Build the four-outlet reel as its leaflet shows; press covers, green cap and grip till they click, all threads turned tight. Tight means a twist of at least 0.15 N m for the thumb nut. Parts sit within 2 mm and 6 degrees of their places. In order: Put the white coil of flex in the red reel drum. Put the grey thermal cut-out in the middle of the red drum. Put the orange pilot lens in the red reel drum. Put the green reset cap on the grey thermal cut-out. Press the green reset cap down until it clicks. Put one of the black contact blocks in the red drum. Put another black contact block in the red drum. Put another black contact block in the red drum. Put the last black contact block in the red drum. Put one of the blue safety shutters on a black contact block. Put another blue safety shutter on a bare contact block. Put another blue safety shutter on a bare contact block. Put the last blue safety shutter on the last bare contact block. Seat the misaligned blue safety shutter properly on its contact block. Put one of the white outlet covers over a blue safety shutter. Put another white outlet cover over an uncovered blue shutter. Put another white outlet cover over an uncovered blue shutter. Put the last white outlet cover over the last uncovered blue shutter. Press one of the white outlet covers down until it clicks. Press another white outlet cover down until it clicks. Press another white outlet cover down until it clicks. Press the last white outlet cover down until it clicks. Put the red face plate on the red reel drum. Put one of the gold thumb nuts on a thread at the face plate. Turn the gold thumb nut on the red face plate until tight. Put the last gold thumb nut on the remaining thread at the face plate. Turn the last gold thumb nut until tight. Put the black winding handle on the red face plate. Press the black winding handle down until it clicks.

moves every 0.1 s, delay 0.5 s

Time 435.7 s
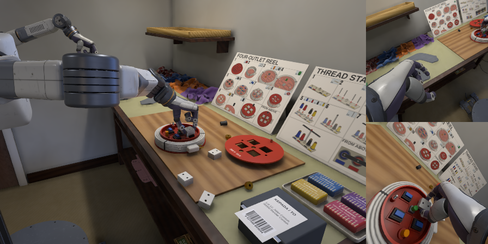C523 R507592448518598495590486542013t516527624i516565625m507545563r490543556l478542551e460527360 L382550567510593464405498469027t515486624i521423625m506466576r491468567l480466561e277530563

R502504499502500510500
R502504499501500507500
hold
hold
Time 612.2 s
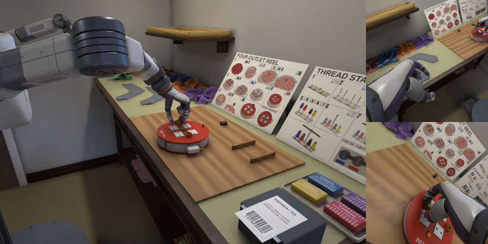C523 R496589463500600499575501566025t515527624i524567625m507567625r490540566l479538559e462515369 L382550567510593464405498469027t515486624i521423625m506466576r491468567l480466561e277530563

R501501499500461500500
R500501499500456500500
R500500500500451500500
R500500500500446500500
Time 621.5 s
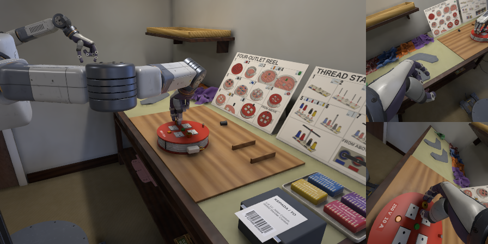C523 R497589463500600499452501588026t515526624i523567625m506567625r490540566l479539560e467534379 L382550567510593464405498469027t515486624i521423625m506466576r491468567l480466561e277530563

R501501500499441499500e492487552
R501499500498458499500
R502498499498479499500
hold
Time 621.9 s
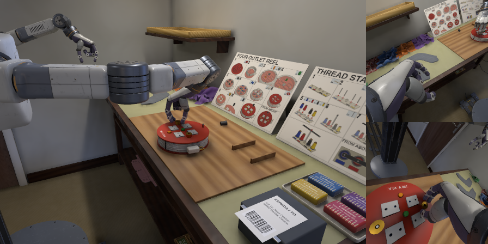C523 R497589463500600500403500526026t515526624i523567625m506567625r490540566l479539560e469536404 L382550567510593464405498469027t515486624i521423625m506466576r491468567l480466561e277530563

hold
hold
Rt500504500i500496500m500496500
hold
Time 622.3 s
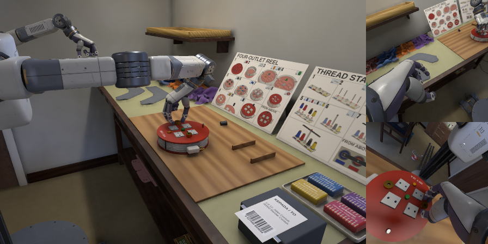C523 R497589463500600500408500461026t515526624i523567625m506567625r490540566l479539560e466532417 L382550568510593464405498469027t515486624i521423625m506466576r491468567l480466561e277530563

Rt500504500m500496500
Rt500504500i500496500m500496500
Ri500496500m500496500
Rt500499500i500496500m500501500
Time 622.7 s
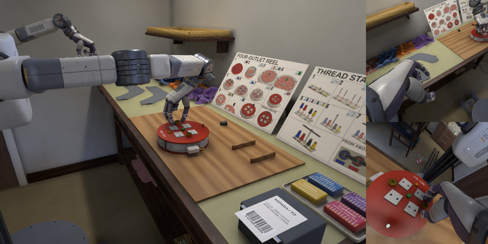C523 R497589463500600500409500459026t515526624i523567625m506567625r490540566l479539560e466532418 L382550567510593464405498469027t515486624i521423625m506466576r491468567l480466561e277530563

Ri500496500m500501500
Rt500505499i500499500m500497499
Rt501510498i499497499m500494499r500500497l501500498
Rt500507499i499499499m500496499
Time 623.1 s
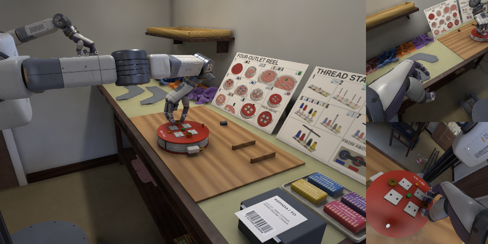C523 R497589463500600499409500459017t515531624i523562625m506563625r490540566l479539560e466532418 L382550567510593464405498469027t515486624i521423625m506466576r491468567l480466561e277530563

R500501500500508500500t500507498i499497498m499496498l501500497
R499501500501529500500t500508498m499495498r500500497l501500497e505500481
R500501500501549500500t501509497i500496498
R500500500500559500500i500496499r500500497l500500498e507500449
R500500500500560500500t501510497r500500497l500500498
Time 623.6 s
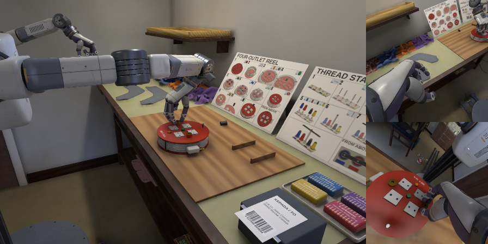C523 R497589463500600499409500459015t515532624i523561625m507562625r490540564l479539559e466532418 L382550567510593464405498469027t515486624i521423625m506466576r491468567l480466561e277530563

R499500500500560500500t501511497i499495499m500495498l500500498e501497435
R499500500501555500500t501512496i498494498m500494497r500501497l500501498
R499500500501542500500l500501498e496494455
R499500500501528500500
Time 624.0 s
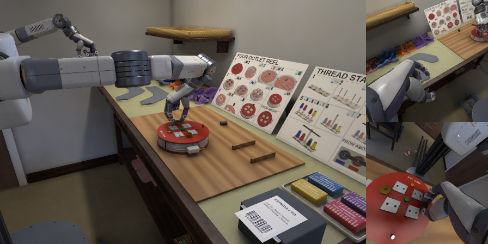C523 R497589463501600500400501501014t515532624i524561624m506561625r491540561l480539555e469533406 L382550567510593464405498469027t515486624i521423625m506466576r491468567l480466561e277530563

R500500501501521500500t503512497m500494498r499501499l500501499
R500500500501520500500
R500500500500520500500
R500500500500524500500t501509498i500497500m500497499r500501499l500501499e495490482
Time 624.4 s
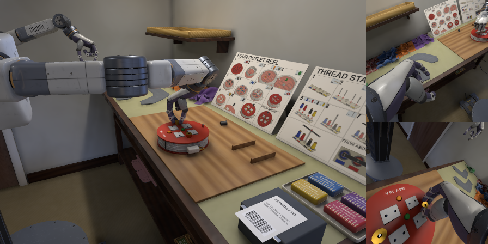C523 R497589463500600499428501570013t514532624i524560625m506561625r491540558l479540553e468531384 L382550567510593464405498469027t515486624i521423625m506466576r491468567l480466561e277530563

R500500500500534500500
R500500500500544500500r500502499
R500500500500545500500i499496498e490474481
R500501500500541500500
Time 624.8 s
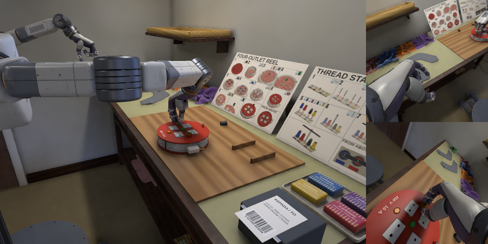C523 R497589463500600500452500588013t515532624i523560625m506561625r490541557l478541552e466530376 L382550567510593464405498469027t515486624i521423625m506466576r491468567l480466561e277530563

R500501501500537500500t502510497i499495498m500494498
R500501501500535500500t502508498i499495499m500495498
R500500500500534500500i499496499e498488502
R500500500500534500500t502510497i499496499m500495498e501504500
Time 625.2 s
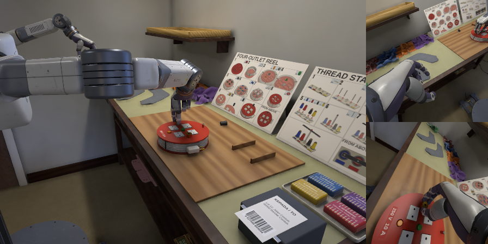C523 R497589463500600499498501600014t514533624i524561625m506561625r490543556l478542551e463523368 L382550567510593464405498469027t515486624i521423625m506466576r491468567l480466561e277530563

R500501500501535500500t502512496i499494498m500494497e504516500
R500501500500543500500m500493497e508522508
R501500500500551500500t503512496
R501500501500558500500
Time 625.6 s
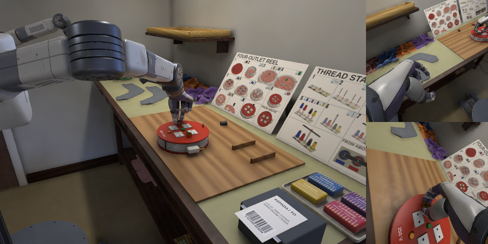C523 R496589463500600499545501589013t514533624i524560625m506561625r490543556l478542551e461514368 L382550567510593464405498469027t515486624i521423625m506466576r491468567l480466561e277530563

R501500501500561500500
R501500501500562500500
R501500500499561500500e506496557
R501500500499561500500e502495557
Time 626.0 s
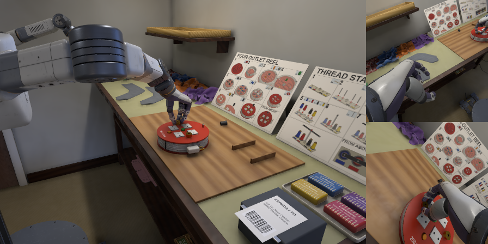C523 R496589463499600500583501556013t514534624i524561625m506562625r490543556l478542551e464520371 L382550567510593464405498469027t515486624i521423625m506466576r491468567l480466561e277530563

R500500500499561500500
R500501500500561501500e498505547
R500501500500561501500e495500546
R500500499500561501500e493496544
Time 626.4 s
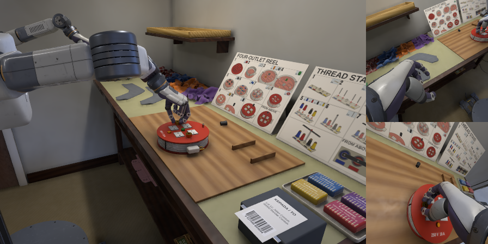C523 R497589463500600501598501479013t515533624i524560625m506561625r490543556l478542551e467520390 L382550567510593464405498469027t515486624i521423625m506466576r491468567l480466561e277530563

R500500500499560501500e491498537
R500500500500543501500
R500500500500521500500
hold
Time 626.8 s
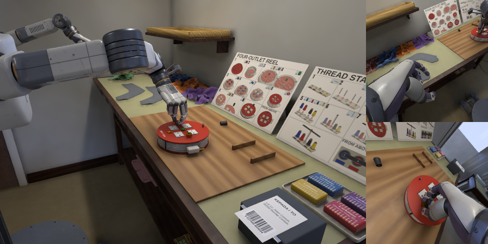C523 R497589463500600501553501415013t515532624i524560625m506561625r490543556l478542551e467520409 L382550568510593464405498469027t515486624i521423625m506466576r491468567l480466561e277530563

hold
hold
R500500500500504500500t501508498i499497499m500497499
R500500500500506500500t500501500i500499500m500499500
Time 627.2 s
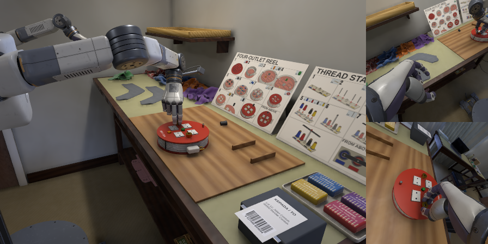C523 R497589463500600501488501401013t515533624i524560625m506561625r490543556l478542551e465520419 L382550568510593464405498469027t515486624i521423625m506466576r491468567l480466561e277530563

R500500500500502500500t500498500i500502500m500502500
R500500500500492500500t500496500i500504500m500504500
R500499500500474500500t500496500i500504500m500504500
R500499500500457500500i500503500m500503500e500481483
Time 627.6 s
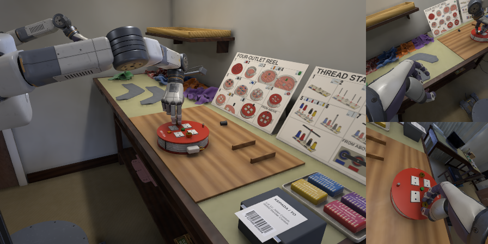C523 R497589463501600500485501401013t515532624i524560625m506561625r490543556l478542551e465520419 L382550568510593464405498469027t515486624i521423625m506466576r491468567l480466561e277530563

R499498499500447500500i500502500m500502500r500499502l500499501
R499498499500445500500t500499500i500502500m500502500r500496504l501497503
R499498500498444499500r500499505l501498505e500482468
R499499501497444497500t500499500i499502500r500499503
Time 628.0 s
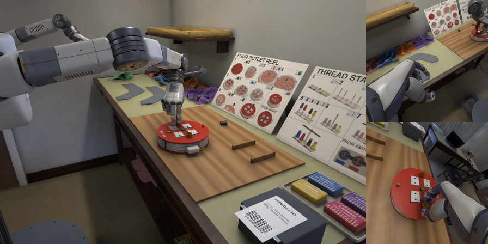C523 R497589463500600500495501400020t515529624i524564625m506564625r490543556l478542551e465520418 L382550568510593464405498469027t515486624i521423625m506466576r491468567l480466561e277530563

R499500501497444496500r500501505l500500502
R498501500498445495500l500500502e502502451
R499502499499445495500
R499502498500444494500r500500502l500500502e499519437
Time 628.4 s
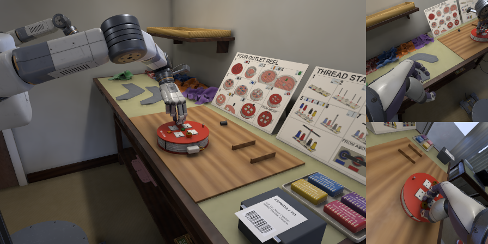C523 R497589463500600500563500422024t515527624i524566625m506567625r490540559l479539554e465512407 L382550567510593464405498469027t515486624i521423625m506466576r491468567l480466561e277530563

R500502498501444494500
R499502497502448495500l500500502
R500501498502465497500r500499501
hold
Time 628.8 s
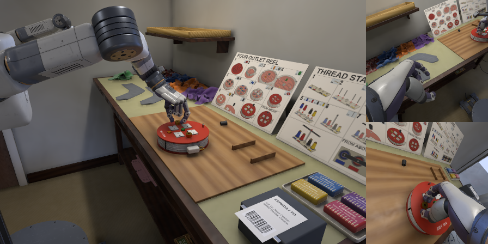C523 R496589464507600499599493486026t515527624i523567625m506567625r490541564l478539557e465511390 L382550568510593464405498469027t515486624i521423625m506466576r491468567l480466561e277530563

Rl501500501
hold
hold
hold
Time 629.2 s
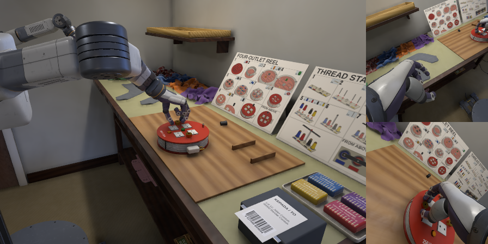C523 R496590463512599507586486550026t515527624i523567625m506567625r490541565l478539559e462517369 L382550567510593464405498469027t515486624i521423625m506466576r491468567l480466561e277529563

hold
R500501499
hold
hold
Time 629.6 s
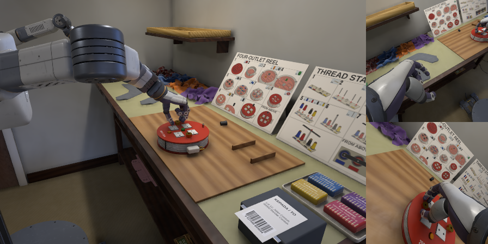C523 R496590463512599508584486552026t515527624i523567625m506567625r490540566l479539560e462518368 L382550568510593464405498469027t515486624i521423625m506466576r491468567l480466561e277529563

hold
Rt500504500i500496500m500495500
hold
hold
Rt500503500i500496500m500495500
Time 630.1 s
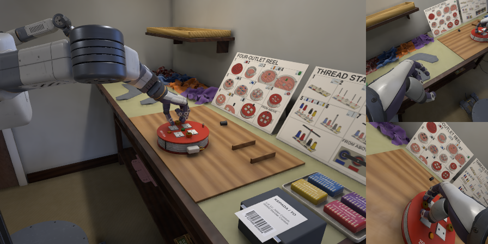C523 R496590463512599508585486551026t515527624i523567625m506567625r490540566l479539560e462518368 L382550567510593464405498469027t515486624i521423625m506466576r491468567l480466561e277529563

Rt500503500i500501500m500495500
R500500500t500503500m501500500
Rt500503499i500498499m500497498
Rt501513496i499492498m500493496r500500498l500500498
Rt501514495i499491498m499491496r500500497
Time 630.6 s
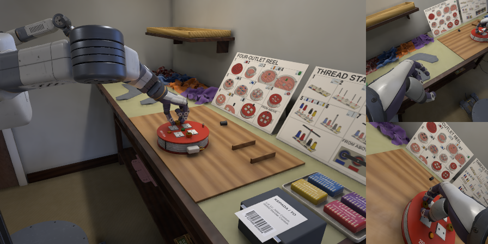C523 R496590463512599508585486551018t515531624i524564625m506562625r490540566l479539560e462518368 L382550567510593464405498469027t515486624i521423625m506466576r491468567l480466561e277529563

Rt501512496i499493498m500492497l501500497
R500500501500511500500t501514495i499493498m500492497r500500497
R500500501500531500500t502517494i499491497m500491496r500500497l501501497
R500500502500548500500
R500500503500555499500t502518494m499490496r500500497l500500498e512498562
R500500503499556499500t503521492i498490497m499489495l500500498
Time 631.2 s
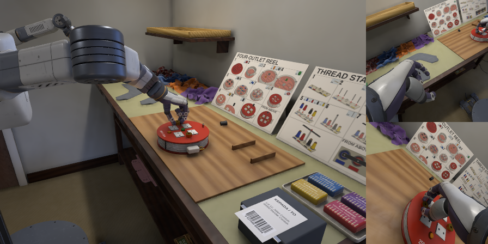C523 R496590463512599508585486551014t515533624i524562625m506560625r490540564l479539558e462518368 L382550567510593464405498469027t515486624i521423625m506466576r491468567l480466561e277529563

R501499502499557500500t504524491i497489497m499488495r500501497l500500498e505504564
R501499502499557500500t504525490i497489496m499487494l500501498
R501500501499557500500i498488496l500501498e498509556
R501500501499557500500r499501498e492499556
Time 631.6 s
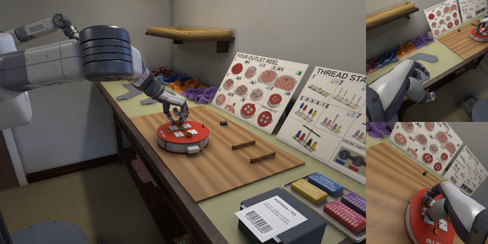C523 R496590463513599503598486511013t515533624i524562625m507560625r490540561l479540555e466518383 L382550567510593464405498469027t515486624i521423625m506466576r491468567l480466561e277530563

R501500501500556500500t507525490i498489496l500501499e488493552
R501499501500549500500e489498542
R501499500500535500500t510525490r500502499
R502499499500524500500e496505517
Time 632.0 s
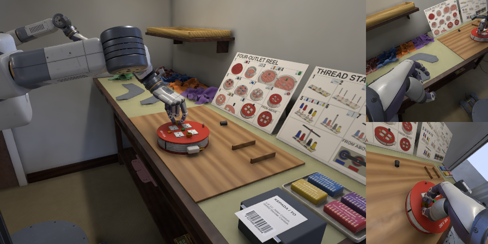C523 R497590463512599492580486441013t513533624i523561625m506560625r491541558l479540552e467521406 L382550568510593464405498469027t515486624i521423625m506466576r491468567l480466561e277530563

R501499499500519500500t512524491i497488496e496502514
R501499500500518500500t513524490m500489495
R501499500500519500500e496505510
R501499499500515500500t514524490
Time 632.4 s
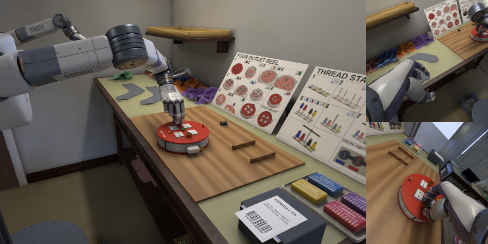C523 R497590464503599486523486404010t510535623i524561625m506559625r490542556l478542551e464520422 L382550568510593464405498469027t515486624i521423625m506466576r491468567l480466561e277530563

R500499499
R499499500500503500500t515524490i497487495
R500500500500500500500
Rt514524489i498485494m499493496
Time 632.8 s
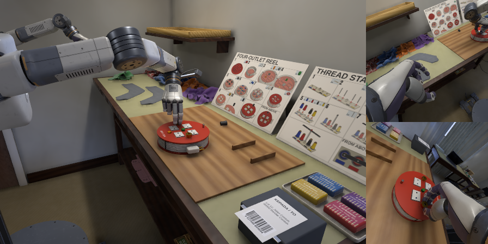C523 R497590464500599486498486401010t509535623i524561625m506558625r490543556l478542551e462522427 L382550568510593464405498469027t515486624i521423625m506466576r491468567l480466561e277530563

R501500499500499500500t508522491i498481493m499496499
hold
hold
Rt506522491i496479493
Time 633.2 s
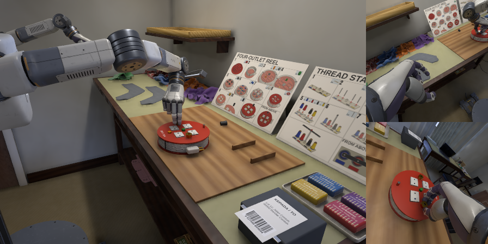C523 R497590464498599486487486402005t514537623i523563625m506552622r490543556l478542551e462523428 L382550568510593464405498469027t515486624i521423625m506466576r491468567l480466561e277530563

Rt504513495i497487496
Rt501502499i499498499
Rt500498500i500502500m500502501
Rt500496500i500504500m500505501
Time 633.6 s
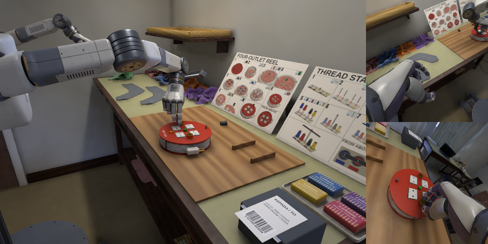C523 R497590463498599486488486402001t518539623i525563626m505546620r490543556l478542551e462523428 L382550568510593464405498469027t515486624i521423625m506466576r491468567l480466561e277530563

Rt500492500i500507499m500514502r500499501l500499501
Rt499488500i499508499m500517503r500499502l501498503
Rt499490501i499502500m501516504r500498506l500498505
Rt498494501m501511503r500499504
R500497500m501506502r500499507
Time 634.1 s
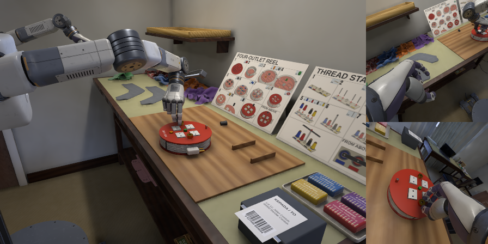C523 R497590463498599486488486402006t517536623i525566626m505547620r490543556l478542551e462523428 L382550567510593464405498469027t515486624i521423625m506466576r491468567l480466561e277530563

R500490500r500499505l501500502
R500485500e497486502
R500487500l501500502
R500492501m500501500r500500501l500500502
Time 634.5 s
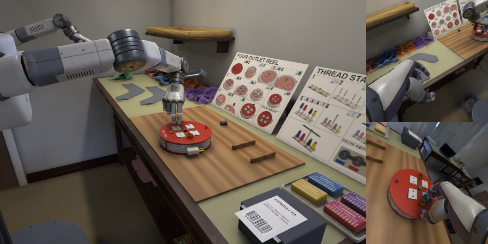C523 R497590463498599486488486402029t516525624i524571626m506566624r490541561l478539555e462523428 L382550567510593464405498469027t515486624i521423625m506466576r491468567l480466561e277530563

hold
R500499500
Rl500500501
hold
